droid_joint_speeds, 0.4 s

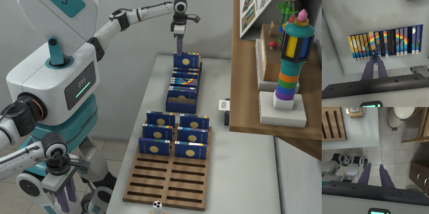R joints 96 93 -82 139 100 -99 47, 270 -350 182, 0 0 -100, 0 -100 0, 32. L joints 115 98 -99 78 83 -104 -8, 296 675 185, -1 1 -100, 21 -98 -1, 14. Torso joints 321. Base. Camera 841 -971 1191, -29 73 -62, 93 36 -1

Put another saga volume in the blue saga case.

[0.00, 0.00, 0.00, 0.00, 0.00, 0.00, 0.00, 0.75, -0.02, 0.03, -0.13, 0.01, 0.03, 0.15, 0.00, 1.00, -0.001, 0.000, 0.000, 0.000]
